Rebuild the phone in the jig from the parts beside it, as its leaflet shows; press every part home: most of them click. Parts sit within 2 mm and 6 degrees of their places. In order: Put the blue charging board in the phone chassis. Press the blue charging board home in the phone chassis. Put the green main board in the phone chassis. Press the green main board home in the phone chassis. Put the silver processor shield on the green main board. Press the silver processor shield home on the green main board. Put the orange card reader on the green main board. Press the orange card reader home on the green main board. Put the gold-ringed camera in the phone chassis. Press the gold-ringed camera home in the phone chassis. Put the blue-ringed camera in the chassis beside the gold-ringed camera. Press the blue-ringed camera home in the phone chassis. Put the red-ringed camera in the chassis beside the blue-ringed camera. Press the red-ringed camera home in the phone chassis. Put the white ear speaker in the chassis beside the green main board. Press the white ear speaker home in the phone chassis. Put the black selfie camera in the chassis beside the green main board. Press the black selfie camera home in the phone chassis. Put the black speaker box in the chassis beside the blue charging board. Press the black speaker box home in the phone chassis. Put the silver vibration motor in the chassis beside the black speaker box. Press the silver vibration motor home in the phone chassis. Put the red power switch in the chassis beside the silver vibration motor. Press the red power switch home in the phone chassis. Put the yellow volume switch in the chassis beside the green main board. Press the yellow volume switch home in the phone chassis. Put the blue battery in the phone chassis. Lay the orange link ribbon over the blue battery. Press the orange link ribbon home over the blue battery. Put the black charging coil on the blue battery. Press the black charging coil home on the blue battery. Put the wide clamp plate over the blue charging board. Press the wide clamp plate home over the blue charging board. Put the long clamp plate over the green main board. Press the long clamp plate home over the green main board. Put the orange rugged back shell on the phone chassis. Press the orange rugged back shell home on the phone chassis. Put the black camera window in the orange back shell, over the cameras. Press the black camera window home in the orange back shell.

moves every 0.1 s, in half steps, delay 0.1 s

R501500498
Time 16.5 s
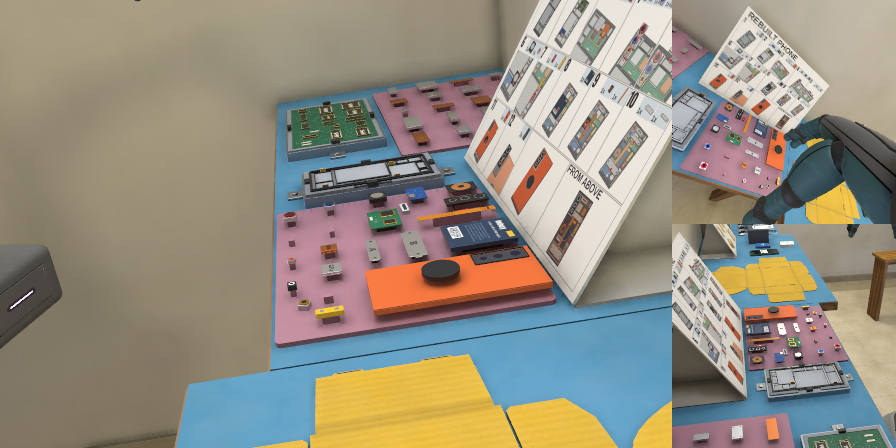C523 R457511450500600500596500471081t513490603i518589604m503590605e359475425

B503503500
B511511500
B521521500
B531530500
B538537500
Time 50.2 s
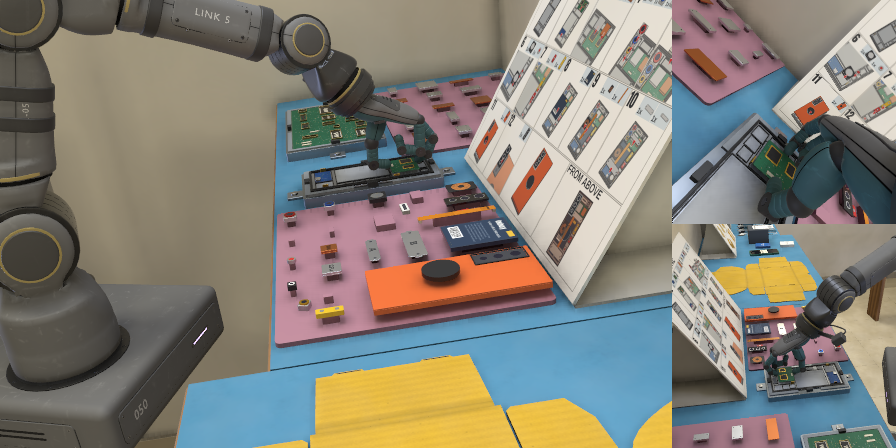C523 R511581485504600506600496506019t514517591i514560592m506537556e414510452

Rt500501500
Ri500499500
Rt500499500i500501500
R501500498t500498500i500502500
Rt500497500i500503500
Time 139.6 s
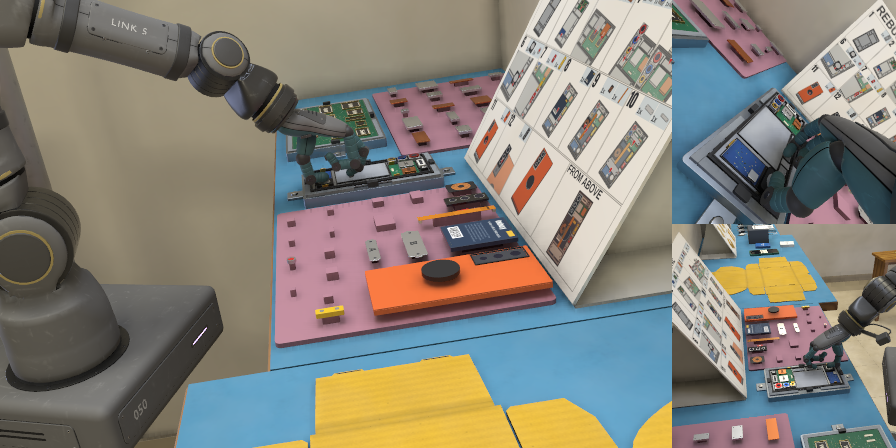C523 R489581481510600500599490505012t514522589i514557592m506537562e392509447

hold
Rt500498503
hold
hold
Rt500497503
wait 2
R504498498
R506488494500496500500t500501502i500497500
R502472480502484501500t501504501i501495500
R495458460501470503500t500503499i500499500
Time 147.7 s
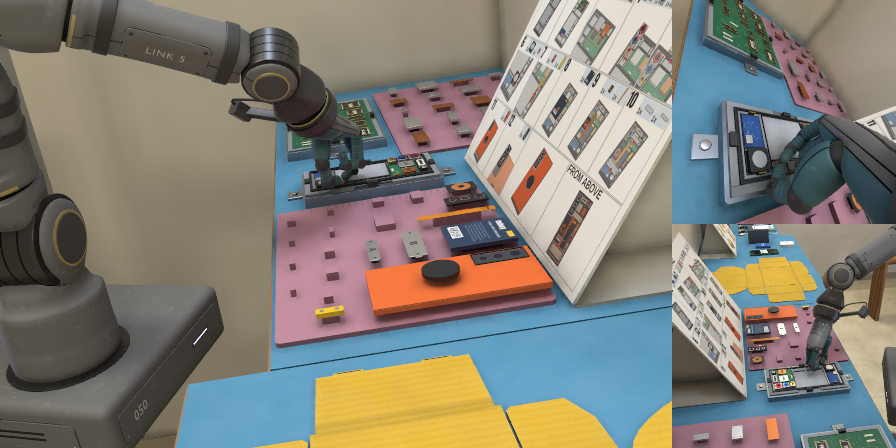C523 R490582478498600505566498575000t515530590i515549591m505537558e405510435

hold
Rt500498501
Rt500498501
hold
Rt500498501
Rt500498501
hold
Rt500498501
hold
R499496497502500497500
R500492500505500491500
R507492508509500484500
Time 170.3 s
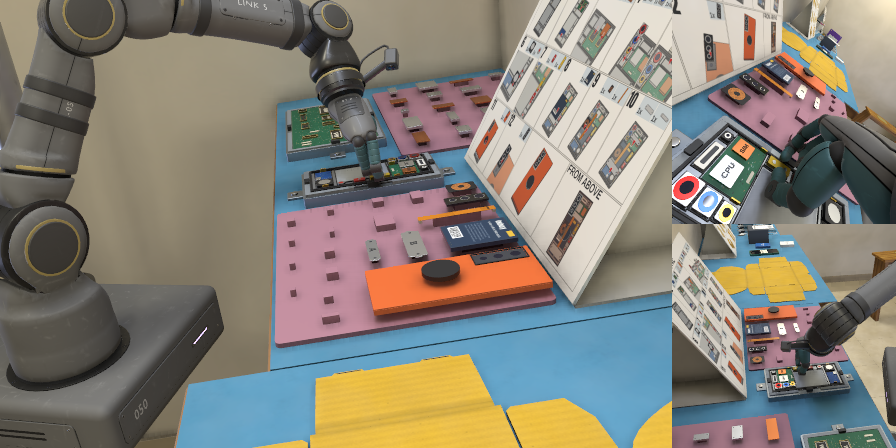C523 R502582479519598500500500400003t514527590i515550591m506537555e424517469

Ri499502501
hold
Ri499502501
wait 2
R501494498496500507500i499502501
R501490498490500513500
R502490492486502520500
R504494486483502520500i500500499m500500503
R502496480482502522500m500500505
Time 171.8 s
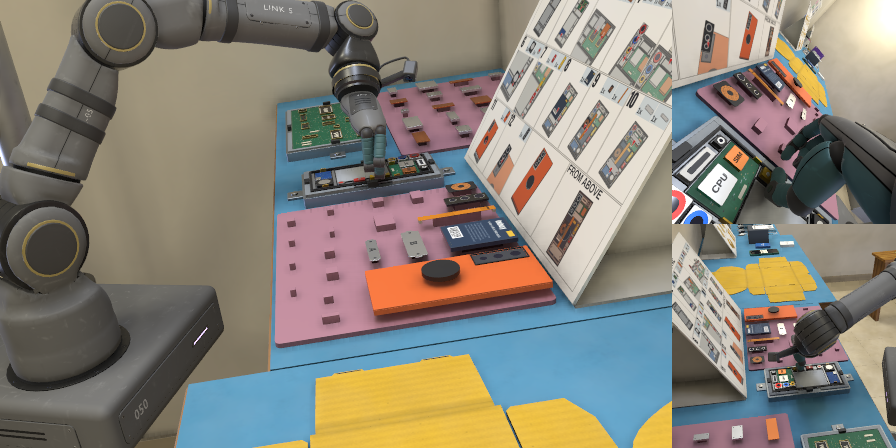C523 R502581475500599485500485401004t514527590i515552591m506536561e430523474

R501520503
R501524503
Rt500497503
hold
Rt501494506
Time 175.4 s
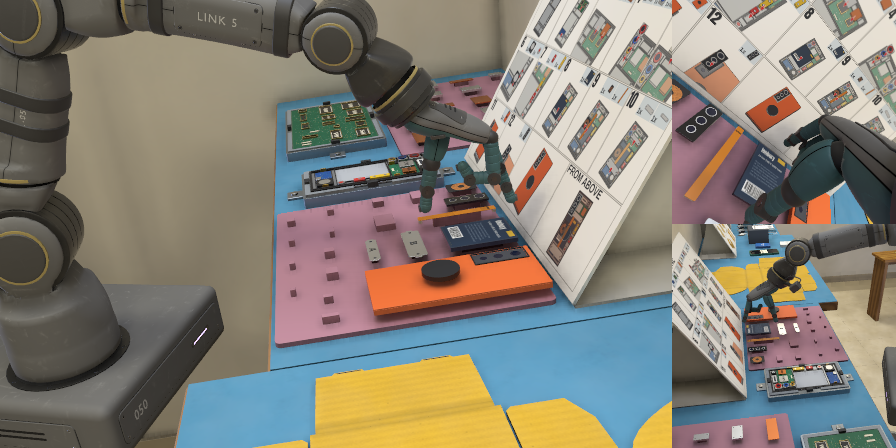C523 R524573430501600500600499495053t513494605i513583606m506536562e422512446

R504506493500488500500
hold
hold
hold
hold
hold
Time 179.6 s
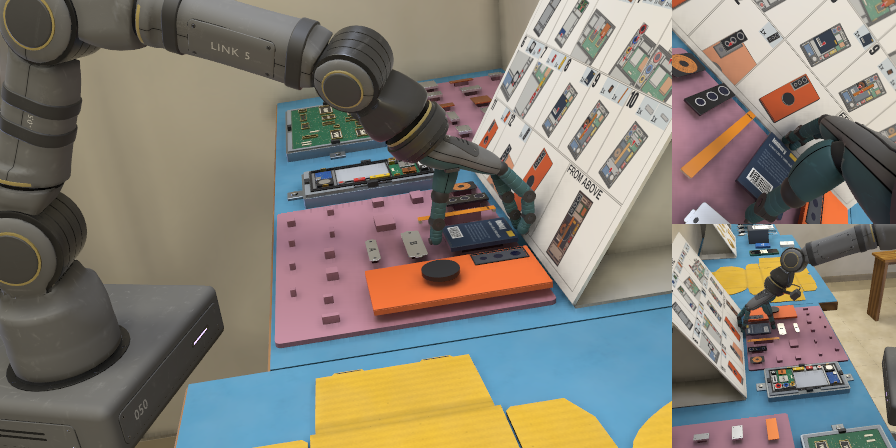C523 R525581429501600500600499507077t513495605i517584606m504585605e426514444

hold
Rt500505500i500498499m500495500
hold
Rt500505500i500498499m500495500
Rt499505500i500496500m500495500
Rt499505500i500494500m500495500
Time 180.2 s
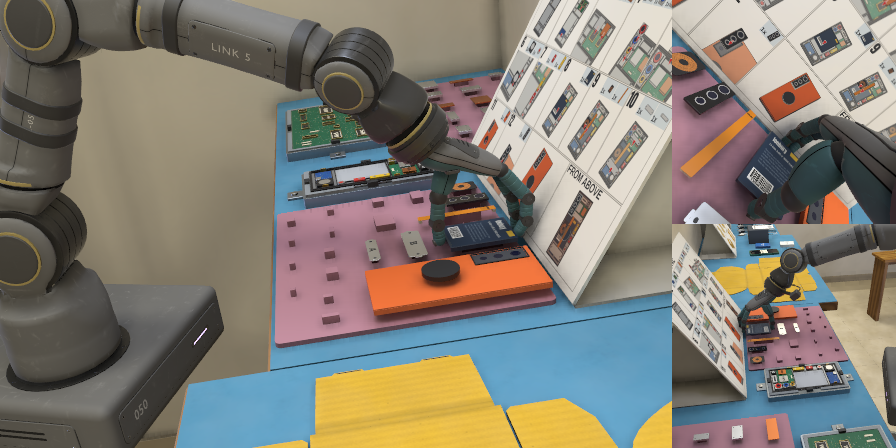C523 R525581429501600500600499506069t513499604i517581605m504580605e426514444

Rt499500500m499500500
Rt500503500i500499500m500499500
Rt501508501i500498501m500499500
Rt501509501
Ri500496501m500497500
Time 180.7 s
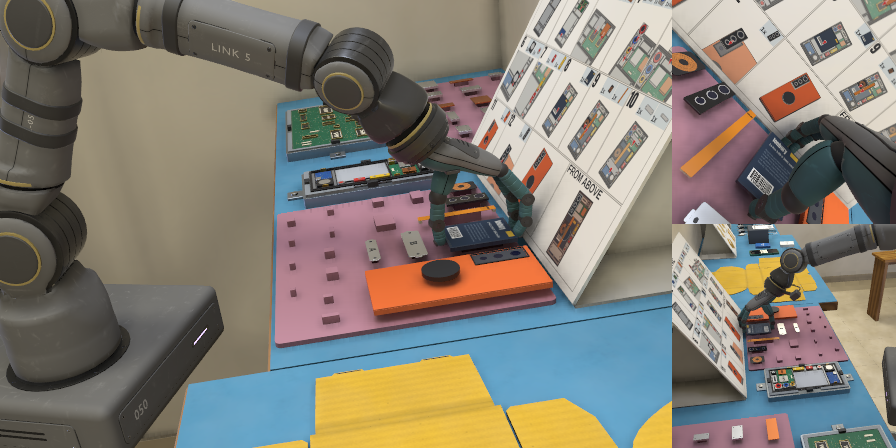C523 R525581429501600500600499506067t513500604i517579605m503579605e426514444

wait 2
R499494497
R499488497
R501480498
R498472503
R487462527
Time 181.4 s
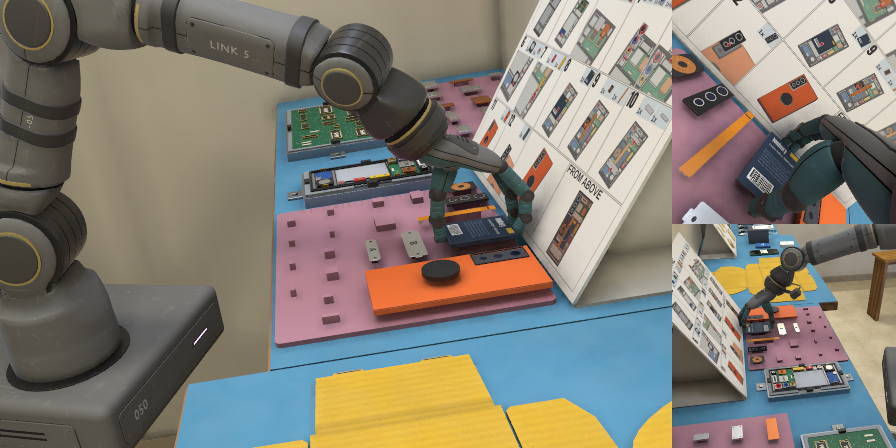C523 R525579429501600500600499506066t513501605i517579606m503580605e426513444

R471454555
R456456583
R449464600
R444482608
R445496611
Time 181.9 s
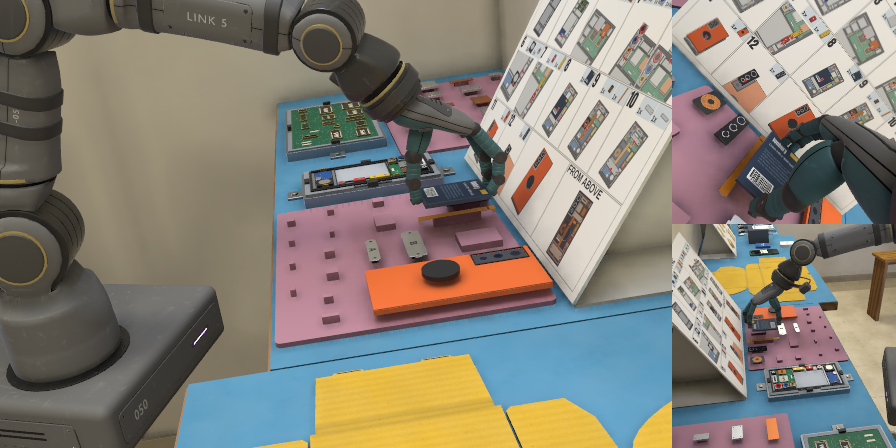C523 R520571440501600500600499506066t513500605i517579606m503580605e417510446

R442506612
R442510612
R442512612
R442514612
R442514612
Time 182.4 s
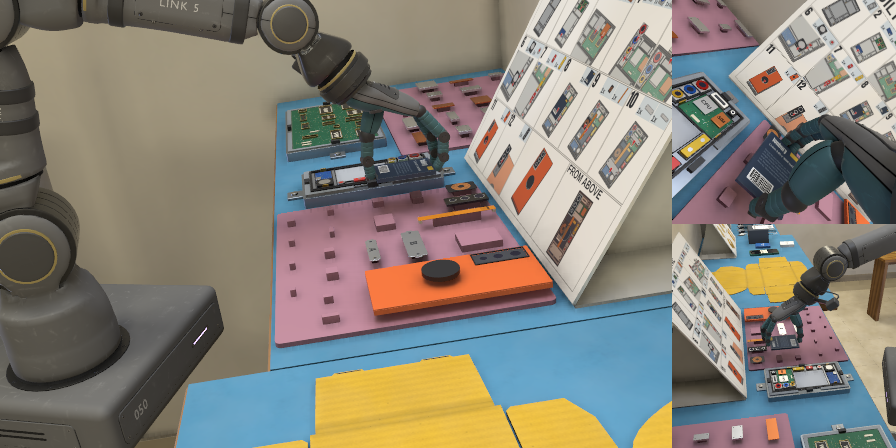C523 R508572464501600499600499506066t513500605i517579606m503580605e406508447

R444516608
R453518593
R462522573
R477516544
hold
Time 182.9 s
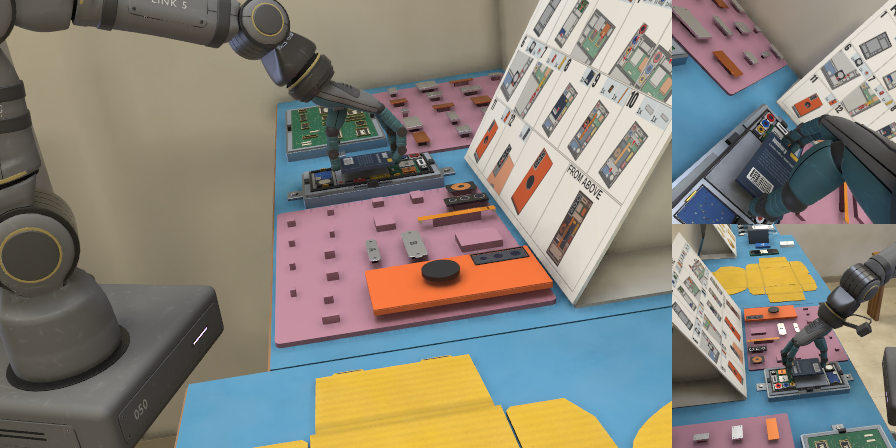C523 R498576485501600499600499506066t513500605i517579606m503580605e403508448

R497502505
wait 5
R502498497
hold
hold
hold
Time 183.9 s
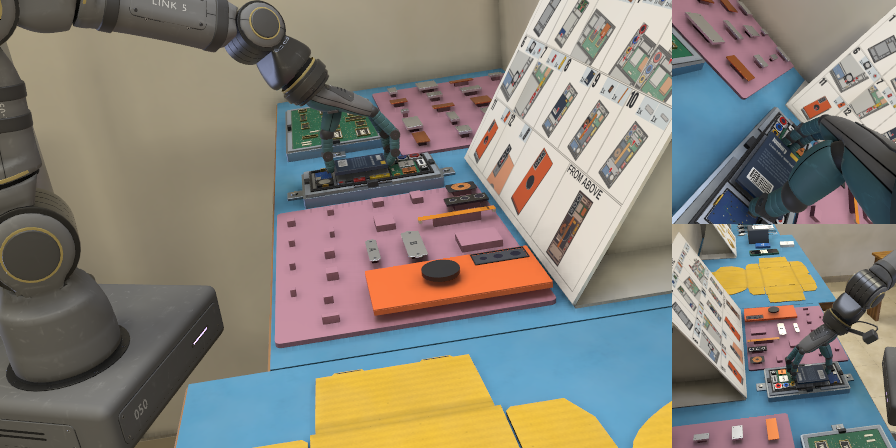C523 R497577488501600500600499506066t513500605i517579606m503580605e403508449

R501502498503500499500
R502504501505500499500
R500506500
R500508500
R501506498502500501500
R501504498t500505500i500497500m500497500
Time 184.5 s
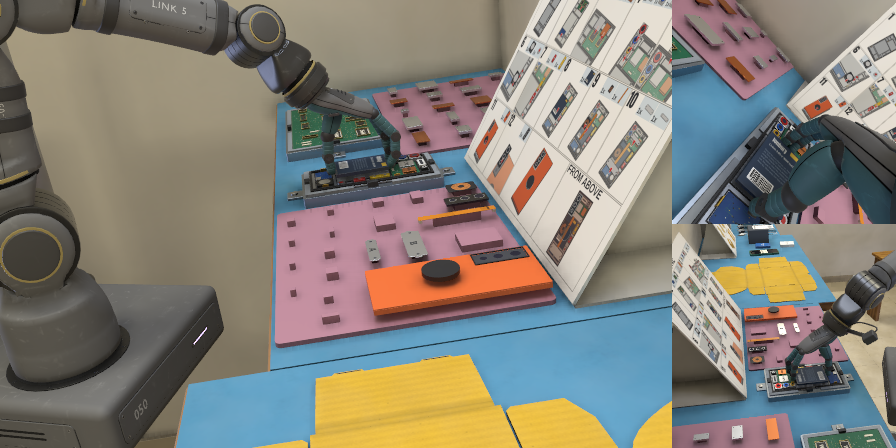C523 R497578488502600502600498506066t513500605i517579606m503580605e403508448

Rt500502500i500499500m500499500
Rt500499500i500501500m500501500
Rt500499500i500502500m500502500
Rt500498500i500502500m500503500
Rt500498500i500503500m500503500
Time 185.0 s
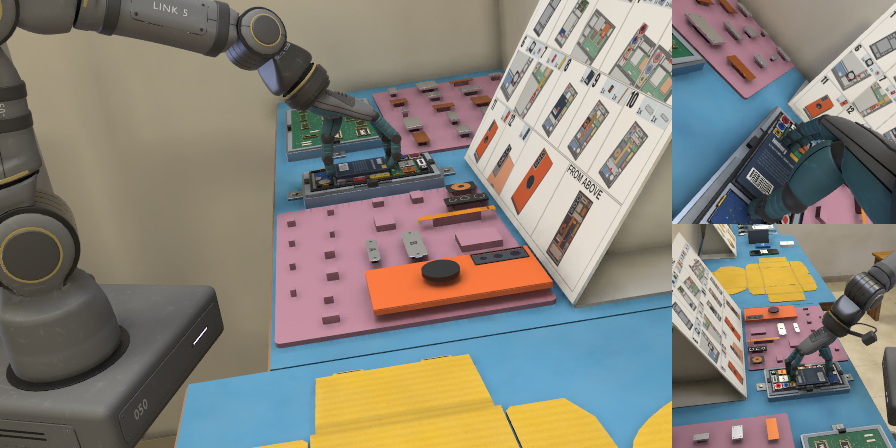C523 R497578488501600502600499506069t513499604i517581605m503580605e403508449

Rt500497500i500503500m500504500
hold
Rm500501500
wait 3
R501492498
R504486498498500499500
R522486501498500496500t500499500
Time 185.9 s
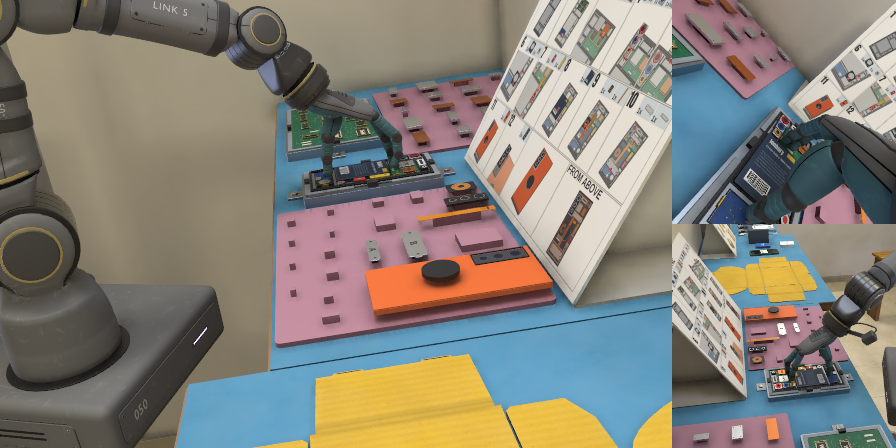C523 R497578488501600502600499506076t513496604i518584605m503584605e403508449

R545492503i500499500
R561496506498500496500
R564500505
R547502502i500501500
R525506501
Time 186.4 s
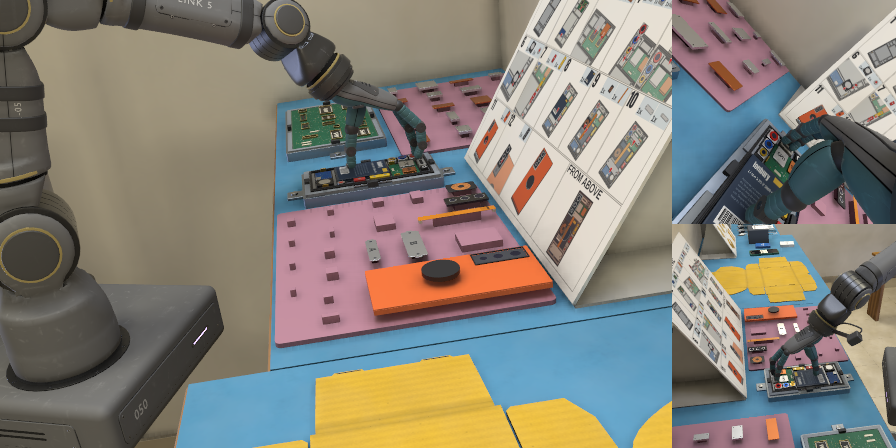C523 R506577489503600500600497506077t513495604i517583605m503584605e410509451

R508508498
R501510498
R498508499
hold
R498498499
R501490498
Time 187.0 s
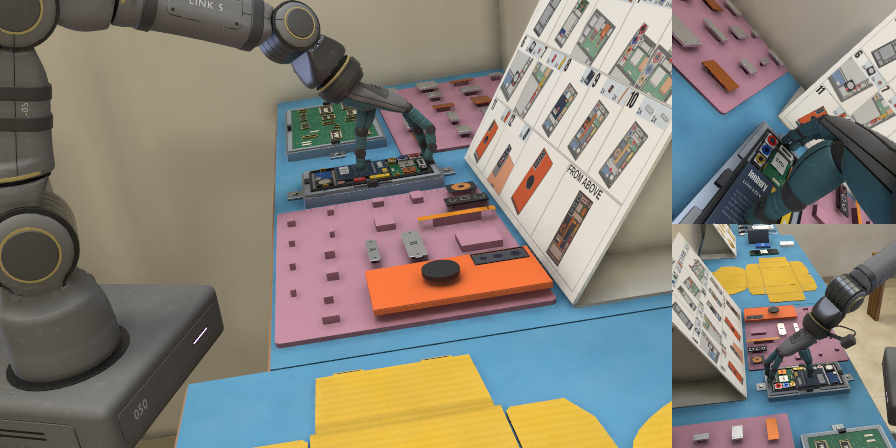C523 R508578489503600501600497506077t512494604i518584605m503584605e412509452

R501478498
R501468498
R501472498
R501484498
hold
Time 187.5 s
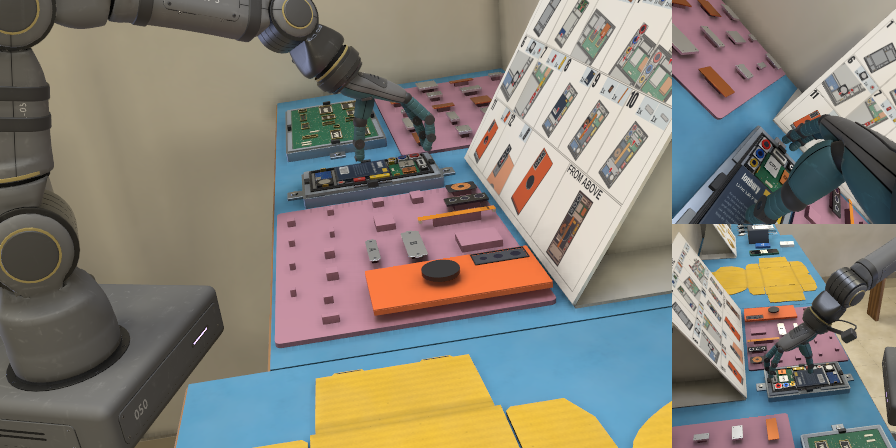C523 R508574489503600500600497506077t513495604i518584605m503584605e411509452

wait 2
Rm500499500
Rt500499500i499501500m500488499
Rt500497500i497503499m500468488
Rt500496499i496504498m501457469
Rt500496499m502465460
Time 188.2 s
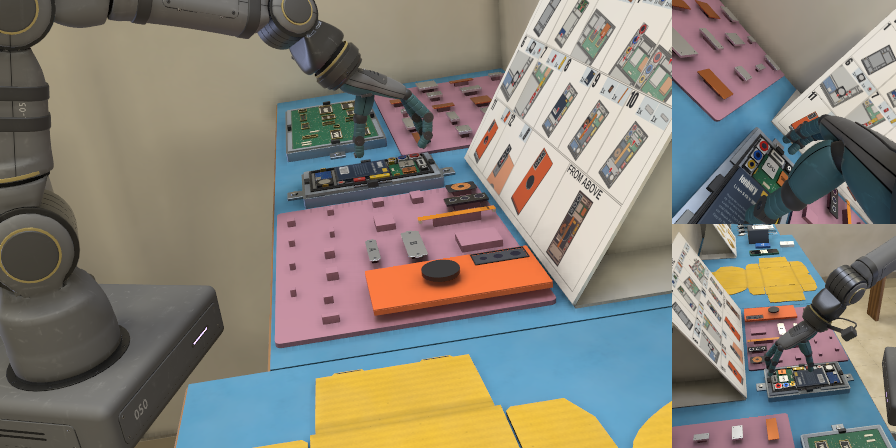C523 R508573489503600500600497506072t513493604i517586605m503571603e411509451

Ri498502499m502483469
hold
hold
hold
hold
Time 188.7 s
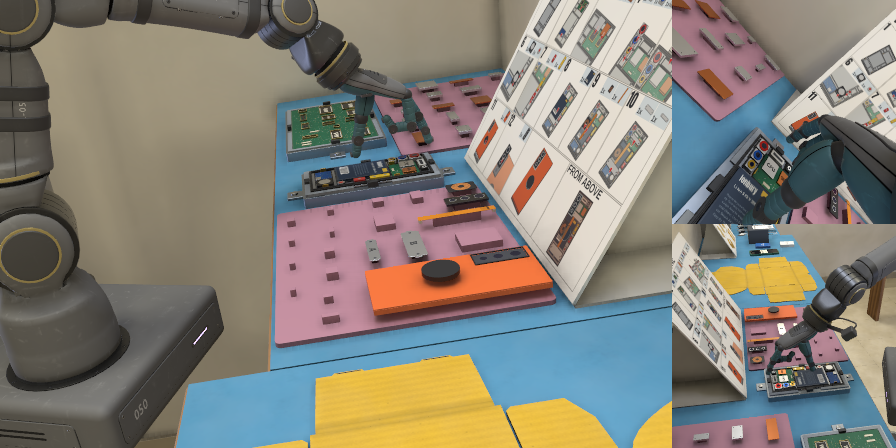C523 R508573489503600500600497506061t512489603i513589604m505537563e411509451

R504498486500484500500t500504501i499492500
R509498473500468500500t500508501i499484492
R513498457500456500500t500511496i500483488
R518498450500452500500t500513490i501488488
R521498445500450500500t500512487i501491493
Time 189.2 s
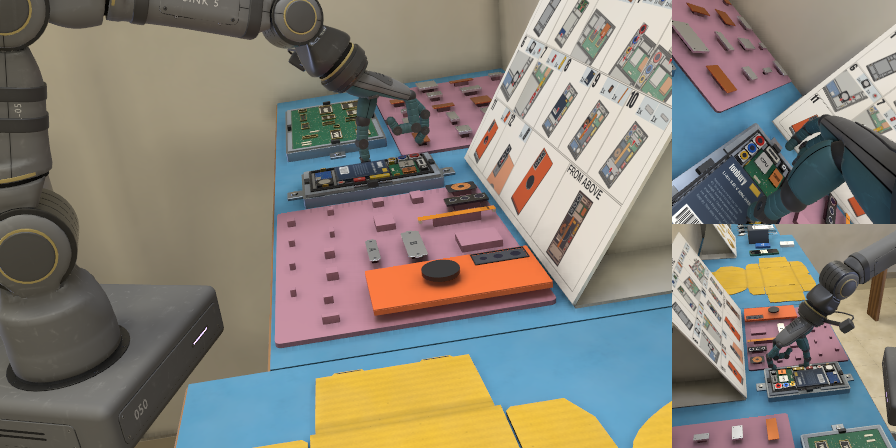C523 R509573485503600501597497523042t512499603i513571595m505537563e411509450

R521498445500450500500t500510489i501490498
R521498445501448498500t501511494i501489500
R520498447501448498500t501510497i501488500
R518498446501450498500t501511499i500495500
R518500446500450500500t501509500i501495500
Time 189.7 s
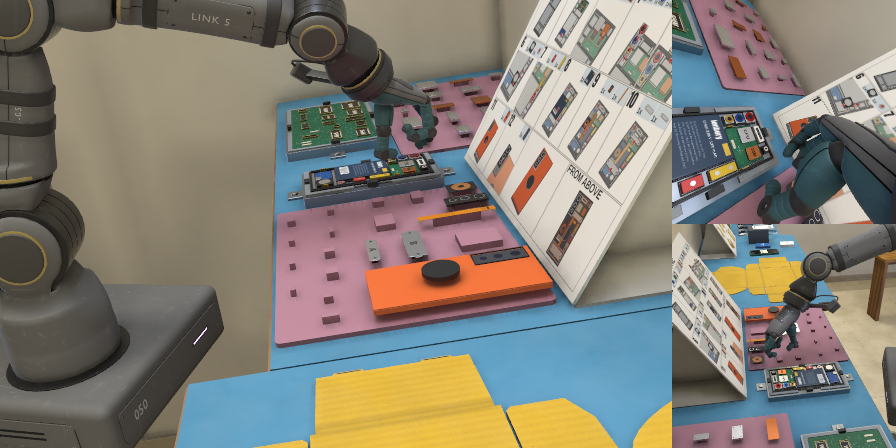C523 R513573474503600502583497556018t514516590i514556592m505537563e415510448

R518500446500450500500t501507500
R520500447500450500500t501506500
R519500444500450500500t500498499i501496498m500500499
R519500444500450500500t500507496i502488494m500500498
R518500446500450500500t500501500i499500500m499500500e564534482
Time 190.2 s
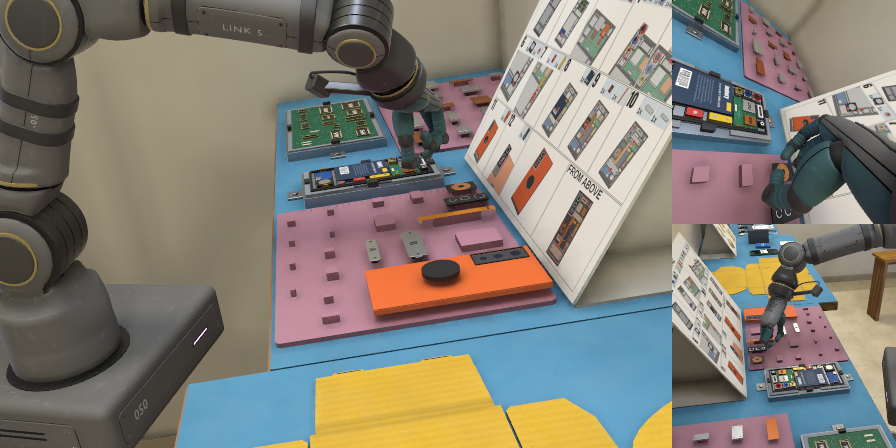C523 R517573463502600502558497581007t514524590i515551591m506537562e425513444

R518500446500450500500i499503502
R518502446500450500500t500501500i499501501m500500501
R518504446500450500500t500500501i499503501
R518508446499452502500
R517514447499452502500
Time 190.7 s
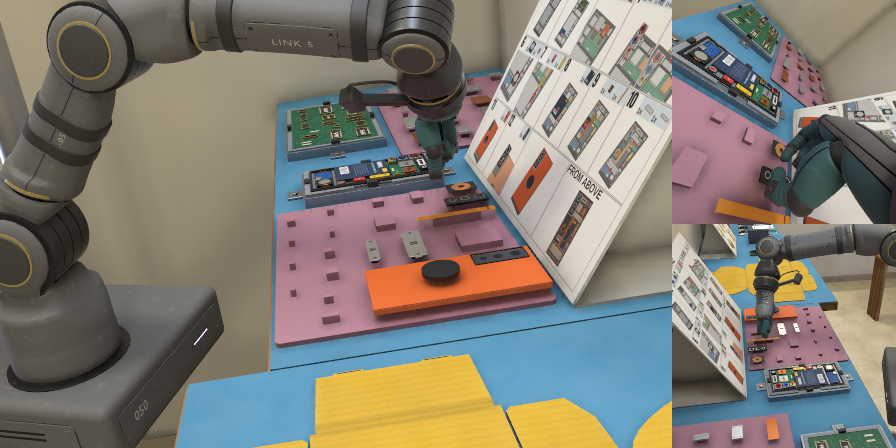C523 R520573452501600503526497597003t515527590i515550591m505537562e438521439

R514520455499452502500
R512522463500454500500
R506518478500466500500
R503510488
hold
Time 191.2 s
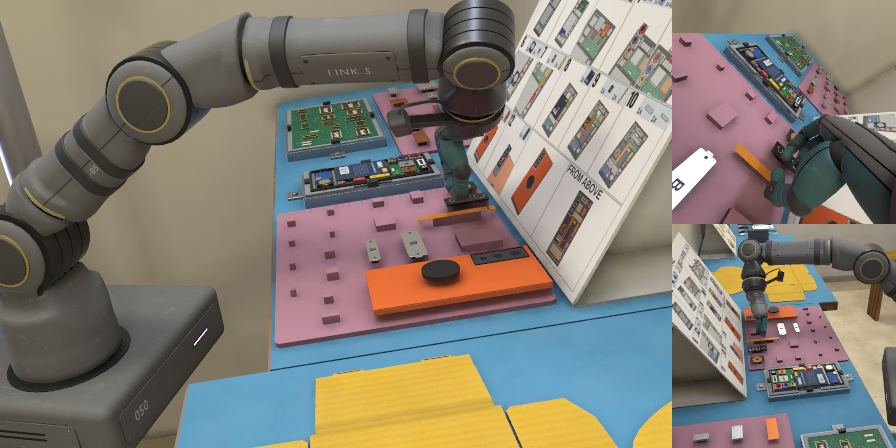C523 R523577444500600502495498600005t515527591i515552591m505537562e451534434

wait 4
R500498500
hold
hold
hold
R500514500
R498528499500498500500
R498532499
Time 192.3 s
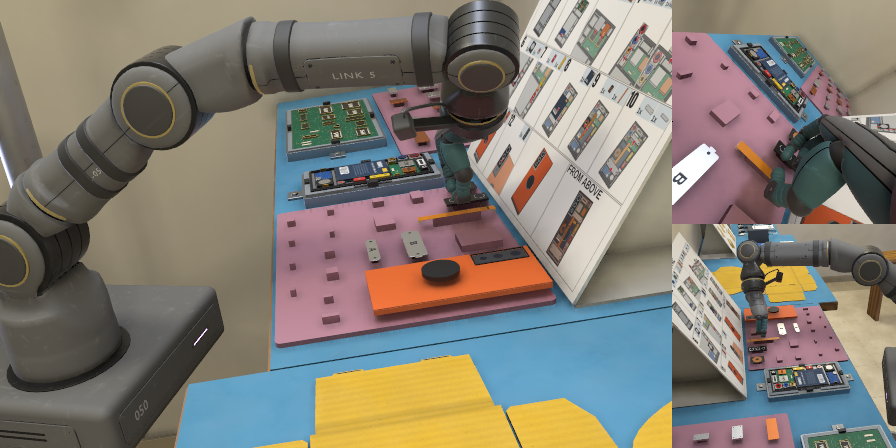C523 R523578444500600502494498600005t515527591i515552591m505537562e452536434

R498526499
R500518500
hold
R500506500
hold
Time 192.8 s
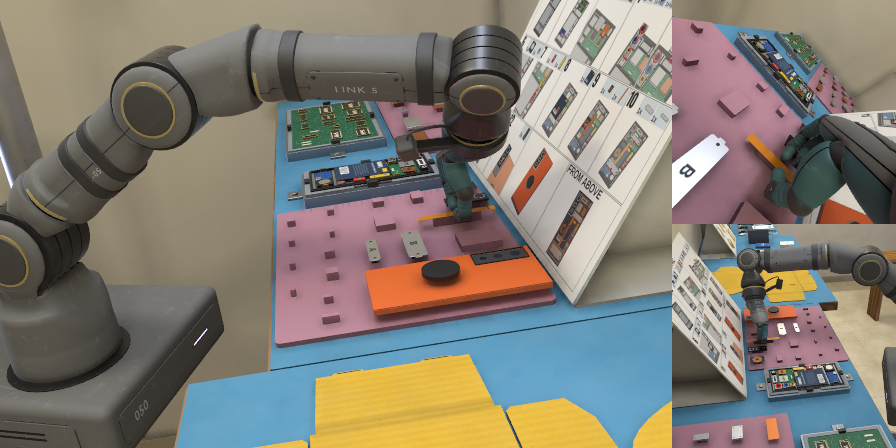C523 R523583444500600502493498600005t515527591i515552591m505537562e451536434

hold
Rt500503500i500497500
Rt500505500i501495500
Rt500505500
Rt500504500i501495500
Rt500500499i500499499
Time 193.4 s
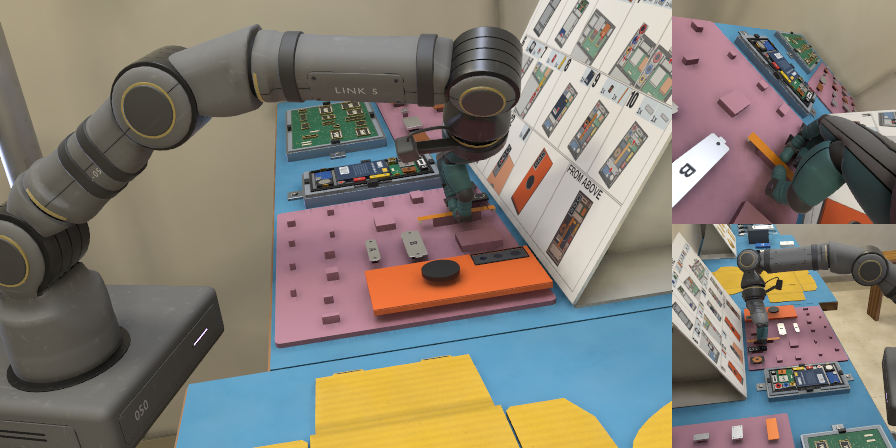C523 R523583444500600502493498600000t515530591i515549592m505537562e452536434

Ri500498498m500500498
Rm500500497
Rt500502499i500498499
Rt501503499i500498500m500500497
hold
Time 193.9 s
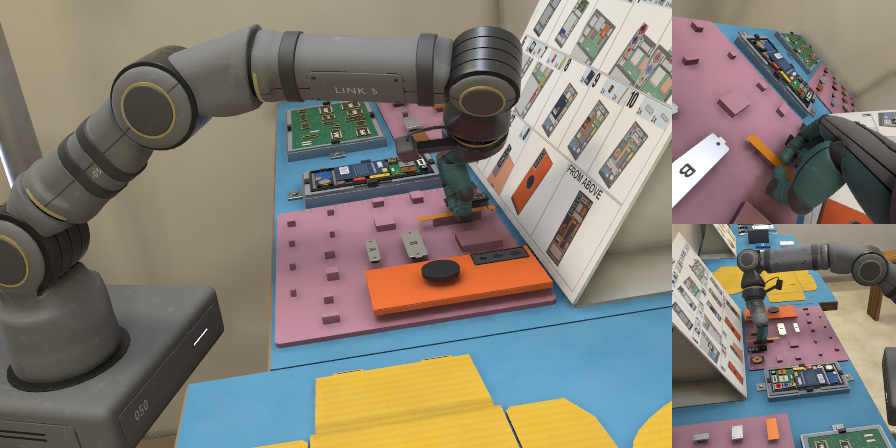C523 R523583444500600502493498600000t514530590i516547591m505537560e452536434

Rm500500498
hold
hold
R500494500
R498488499
R498480499
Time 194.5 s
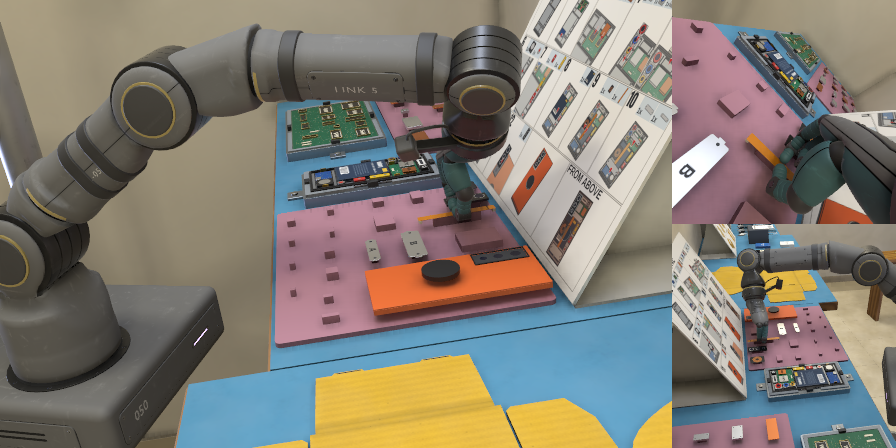C523 R523583444500600502493498600000t515531590i515547591m506537558e452536434

R497472501
R491462511
R483454529
R465456556
R450466582
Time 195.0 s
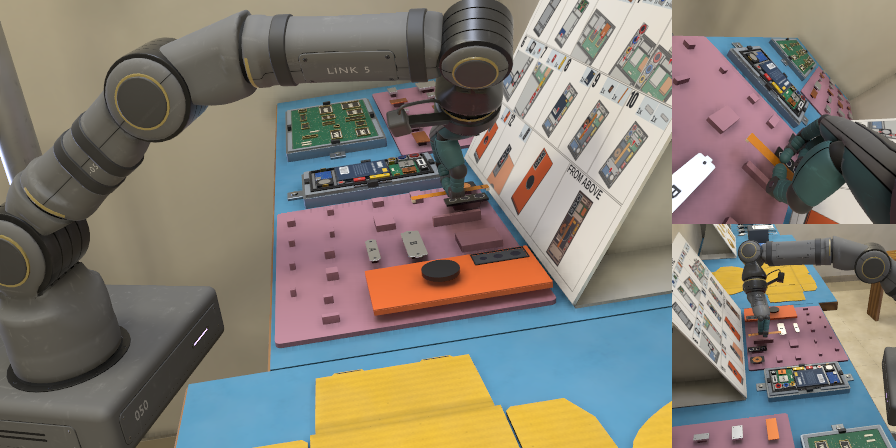C523 R521576447500600502493498600000t515531590i515547591m506537558e450534434

R438482598
R433496602
R432508604
R432512604
R434514605
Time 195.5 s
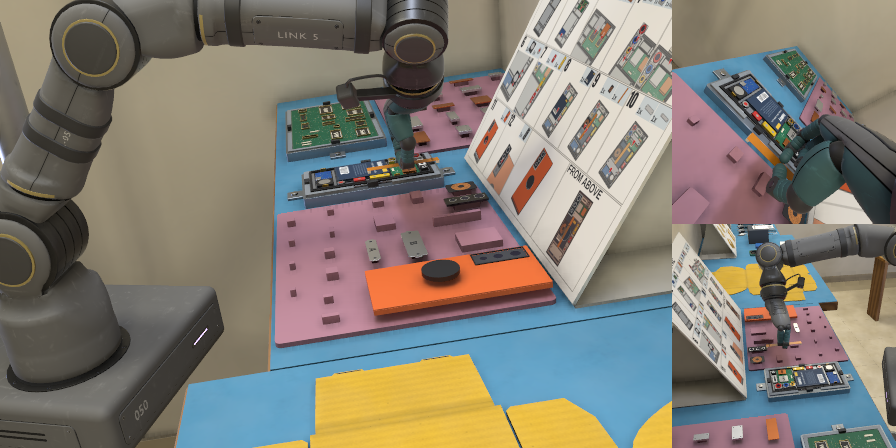C523 R509574467500600502493498600000t515531590i515547591m506537557e438521442

R436514602
R445518586
R456520567
R472516539
hold
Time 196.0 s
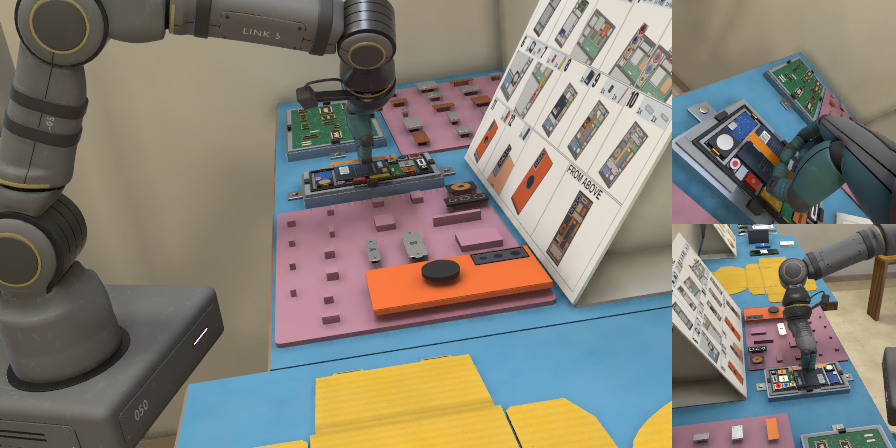C523 R498578486500600502493498600000t515532590i516547591m506537557e428515447

hold
R500500500
hold
hold
R501506498499500497500
R501512498499498495500
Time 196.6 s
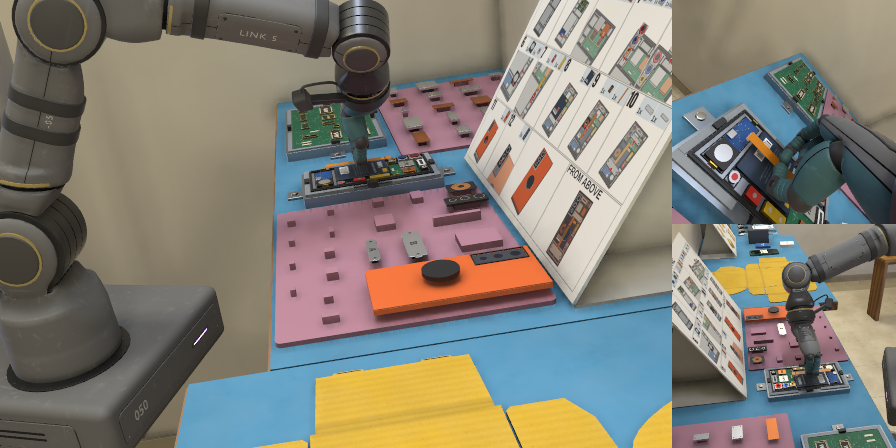C523 R497579487500600502493498600000t515532590i516547591m506537557e427514447

R501516498
R500512500
R500508500
R501504498t500501500
R501502498t500499500i500501500m500500501
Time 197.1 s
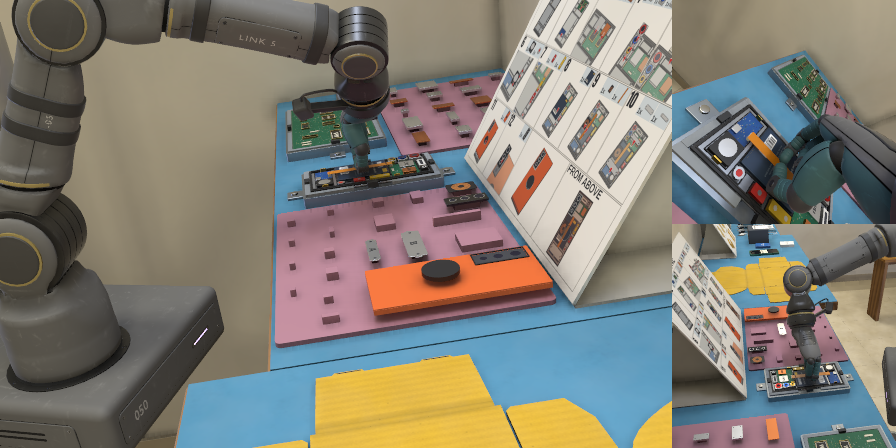C523 R497581487502600501492499600000t515532590i516547591m506537557e427514448

Rt500497500i500503500m500499503
Rt499495501i499505501
Ri499505501m500499503
Rm500500502
Rt500499500
